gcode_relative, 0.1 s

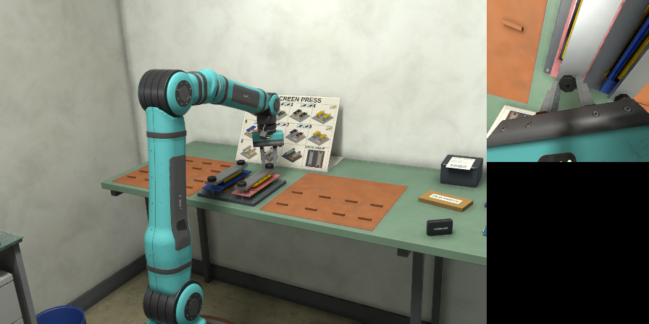R 637 -189 77, 0 0 -100, -25 97 0, 31. Base. Camera -1101 -532 683, 92 23 -32, 22 -97 -7

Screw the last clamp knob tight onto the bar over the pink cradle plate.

G91 G1 X0.0 Y0.0 Z0.0 A0.0 B0.0 C-11.7 S24.8
